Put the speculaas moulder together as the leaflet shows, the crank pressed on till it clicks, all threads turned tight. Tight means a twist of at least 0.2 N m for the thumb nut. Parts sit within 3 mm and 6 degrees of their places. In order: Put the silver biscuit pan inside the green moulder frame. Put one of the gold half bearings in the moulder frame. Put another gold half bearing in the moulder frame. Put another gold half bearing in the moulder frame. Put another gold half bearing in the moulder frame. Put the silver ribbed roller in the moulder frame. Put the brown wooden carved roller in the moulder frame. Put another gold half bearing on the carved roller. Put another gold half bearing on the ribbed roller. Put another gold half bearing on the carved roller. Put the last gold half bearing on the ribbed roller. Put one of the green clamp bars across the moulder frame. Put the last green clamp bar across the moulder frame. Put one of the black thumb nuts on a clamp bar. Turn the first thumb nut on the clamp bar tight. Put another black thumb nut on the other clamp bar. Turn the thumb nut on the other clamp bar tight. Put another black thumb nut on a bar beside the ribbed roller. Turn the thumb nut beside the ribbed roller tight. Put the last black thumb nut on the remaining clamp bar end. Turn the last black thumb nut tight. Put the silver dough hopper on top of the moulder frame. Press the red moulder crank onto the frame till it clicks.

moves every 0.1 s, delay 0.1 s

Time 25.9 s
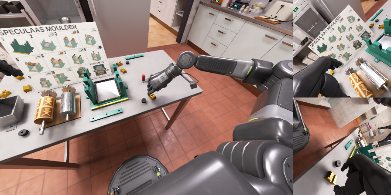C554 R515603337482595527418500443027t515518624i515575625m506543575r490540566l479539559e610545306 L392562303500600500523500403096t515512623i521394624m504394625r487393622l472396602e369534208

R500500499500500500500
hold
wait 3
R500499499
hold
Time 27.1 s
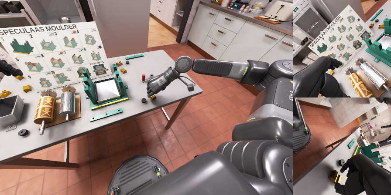C554 R514608337482595527418500443012t516528623i516566624m506543573r490540565l479539559e609545308 L392562303500600500523500403096t515512623i521394624m504394625r487393622l472396602e369534208

R500509499r500500501l500500501
Rt500495501i499504501
hold
hold
hold
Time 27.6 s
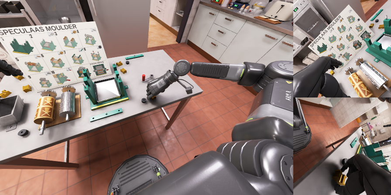C554 R514611337482595527418500443023t515520624i515573625m506543574r490540566l479539560e608547308 L392562303500600500523500403096t515512623i521394624m504394625r487393622l472396602e369534208

Rt500506500i500495500
hold
Ri500495500
Rt500504500i500495500
Rt500504500i500495500
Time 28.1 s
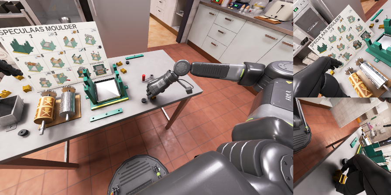C554 R514611337482595527418500443015t515526624i515568625m506543574r490540566l479539560e608547308 L392562303500600500523500403096t515512623i521394624m504394625r487393622l472396602e369534208

Rt500504500i500495500
Rt500500499i500499500
Rt500505498i501494498m500500499r500500499l500500499
Rt501511497i502489496m500500497r500500497l500500497
Rt501515496i502486495l501500497
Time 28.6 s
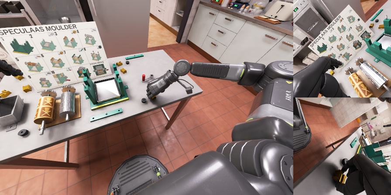C554 R514611337482595527418500443011t515528624i515564625m506543574r490540566l479539559e608547308 L392562303500600500523500403096t515512623i521394624m504394625r487393622l472396602e369534208

Ri502487496m500500497r500500497
Rm500500497r500500497l501501497
Rm500500497
Rm500500497r500500497l500500498
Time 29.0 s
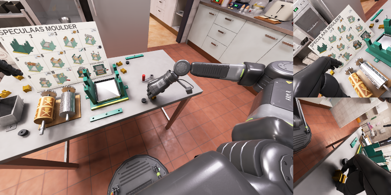C554 R514611337482595527418500443010t515529624i516563625m506544570r490540561l479540555e608547308 L392562303500600500523500403096t515512623i521394624m504394625r487393622l472396602e369534208

Rm500500497r500500497l500500498
R500497499
R500489499m500500497r500501498l500501498
R499478500
R494466501500501500500
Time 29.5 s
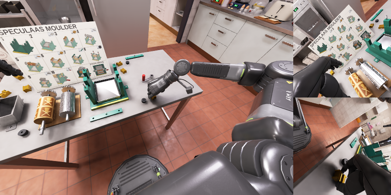C554 R514610337482595527418500443010t515529624i516563625m507544566r491540558l479540553e608546308 L392562303500600500523500403096t515512623i521394624m504394625r487393622l472396602e369534208

R487458502499502500500m500501498r499501499l500501499e494486505
R476458503497503501500e484483513
R466461505496504501500e475480519
R460463506496505501500r500501499
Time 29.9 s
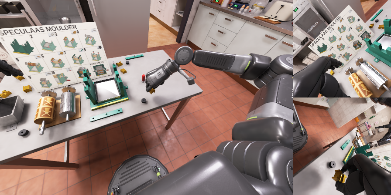C554 R509596338482595526416499445011t515529624i516563625m507544563r490542557l478541551e606542310 L392562303500600500523500403096t515512623i521394624m504394625r487393622l472396602e369534208

R458463506496505502500
R459465506496506502500
R460466506495506502500
R460465506496505502500e465481514
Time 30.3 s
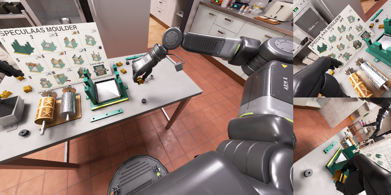C554 R492582341482596521413494451011t515529624i516563625m507545563r490542556l478542551e593535318 L392562303500600500523500403096t515512623i521394624m504394625r487393622l472396602e369534208

R459465506496505503500e464480512 Le500503501
R460471506496506503500e465483510
R463483506495506502500e468491509
R473500504
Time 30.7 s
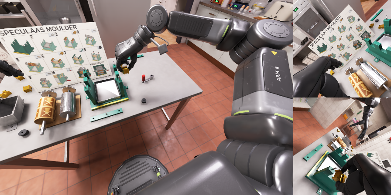C554 R476569343481597516410489459011t515529624i516563625m507545563r490542556l478542551e579527323 L392562303500600500523500403096t515512623i521394624m504394625r487393622l472396602e369534208

R486518501
R496524500t502514496r500501499
R500521499
R501511499
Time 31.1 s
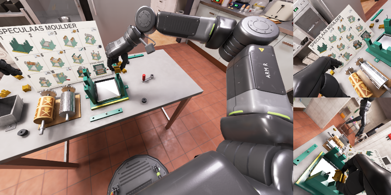C554 R468573344481597514409487462011t515529624i516563625m507545563r490543556l478542551e573528325 L392561302500600500523500403096t515512623i521394624m504394625r487393622l472396602e370534208

R501504499
hold
hold
R502499500
R502500501500501500500
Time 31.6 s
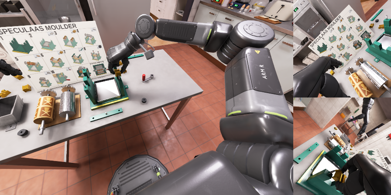C554 R468576344480597514409487462011t515529624i516564625m507545563r490543556l478542551e573530326 L392561302500600500523500403096t515512623i521394624m504394625r487393622l472396602e370534208

R502500501
R502501501499501500500
R503501500
R502502500
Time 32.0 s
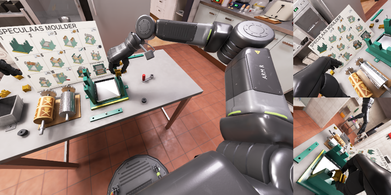C554 R469577344480597514408487463011t515529624i516564625m507545563r490543556l478542551e573530326 L392561302500600500523500403096t515512623i521394624m504394625r487393622l472396602e370534208

R501502499
R499501499
hold
R499499500
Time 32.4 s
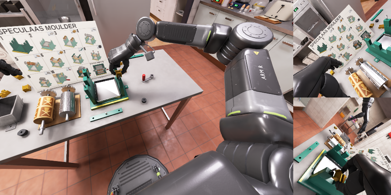C554 R469578344480597513408486463011t515529624i516564625m507545563r490543556l478542551e573531326 L392561302500600500523500403096t515512623i521394624m504394625r487393622l472396602e370534208

R499499501e497497500
hold
R500499500
R501501500
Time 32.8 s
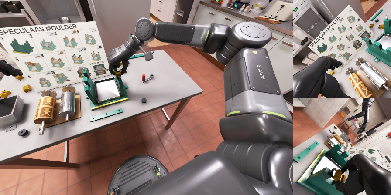C554 R468579345480597513408486463011t516529624i516563625m507545563r490543556l478542551e572531326 L392562303500600500523500403096t515512623i521394624m504394625r487393622l472396602e370534208

R501501500
R502502500
R501502499503500499500
R501504497507500497500
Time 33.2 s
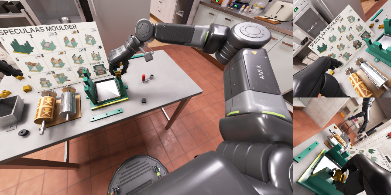C554 R468580345480597513408486463011t516529624i516564625m507545563r490543556l478542551e572531326 L392562303500600500523500403096t515512623i521394624m504394625r487393622l472396602e369534208

R500504496511500496500
R500505496512500495500
R500504497510500496500
R500504498505500497500
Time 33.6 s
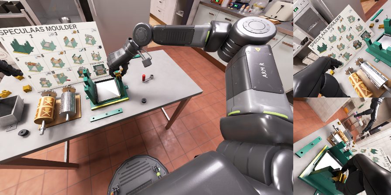C554 R468582344485596525408496462011t516529624i516564625m507545563r490543556l478542551e571527326 L392562303500600500523500403096t515512623i521394624m504394625r487393622l472396602e370534208

R501505499
R501505499
R501505499
R501504499
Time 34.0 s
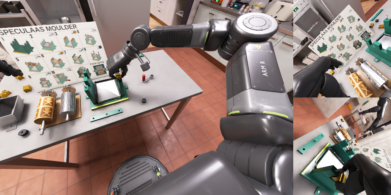C554 R468584344488595529408500462011t516529624i516564625m507545563r490543556l478542551e570526325 L392562303500600500523500403096t515512623i521394624m504394625r487393622l472396602e370534208

R501504499
R501505499
R501505499e499499499
R501505499
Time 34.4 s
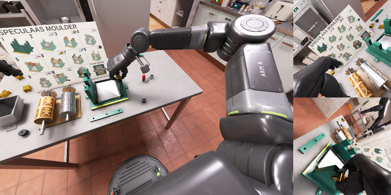C554 R468587344488595529408500462011t516529624i516564625m507545563r490543556l478542551e570527326 L392562303500600500523500403096t515512623i521394624m504394625r487393622l472396602e370534208

R501504499
R501505499
R501503500
R501501500
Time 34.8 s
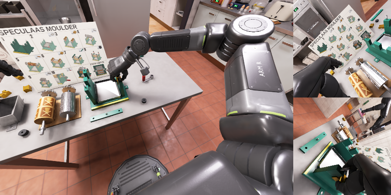C554 R468589344488595529408500461011t516529624i516564625m507545563r490543556l478542551e569527326 L392562303500600500523500403096t515512623i521394624m504394625r487393622l472396602e370534208

hold
hold
R501499500
hold
hold
hold
R501499499
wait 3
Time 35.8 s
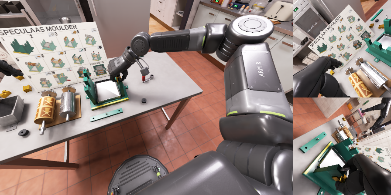C554 R468589344488595529408500462011t516528624i515564625m507545563r490543556l478542551e569527326 L392562303500600500523500403096t515512623i521394624m504394625r487393622l472396602e369534208

Rt501510498i501490498
Rt500503499i500497499
Rt500499500i500501500
Rt500499500
Rt500498500i500502500
Rt500498500i500502500
Rt500495500i500506500m500500502r500499501l500499501
Rm500499506r500499502l500499504
Rt500496500i500504500r500498506l500499503
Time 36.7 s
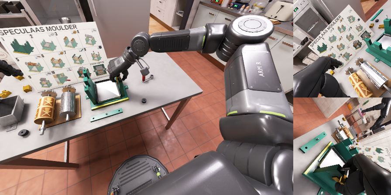C554 R468589344488595529408500462018t515524624i515570625m507544564r490542556l478541552e569527326 L392562303500600500523500403096t515512623i521394624m504394625r487393622l472396602e370534208

Ri500502500m500500506r500499504l501499506
R501498500m500500506r500497504
R501492500r500498503l501499504
R501485500r500499503l500500502
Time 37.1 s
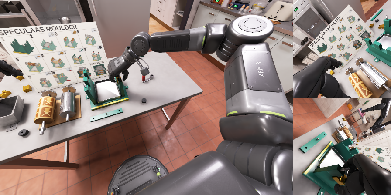C554 R468589344488595529408500461022t515521624i515572625m507544572r490540562l479539558e569527326 L392562303500600500523500403096t515512623i521394624m504394625r487393622l472396602e370534208

R501478499l500500501
R501475499r500500502
R501477499r500501501
R501482499r500501501
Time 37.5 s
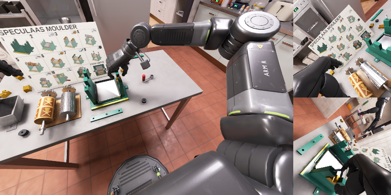C554 R468581344488595529408500462022t515521624i515573625m507544574r490539565l479539559e570525325 L392562303500600500523500403096t515512623i521394624m504394625r487393622l472396602e369534208

R501490499r500501501
hold
hold
hold
Lm500501500
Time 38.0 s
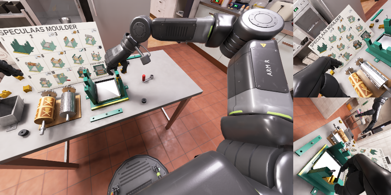C554 R468577344488595529408500462022t515521624i515573625m507544574r490540566l479539559e570524325 L392562303500600500523500403096t515512623i521394624m504394625r487393622l472396602e370534208

Li498500500m500515500r500508501l500501501
Li496500500m500547485r500538496l502520507
Li495500500m501554465r502563471l505552498
Lm502540454r502552450l507562471
Li498500500m502517465r502525452l505540452
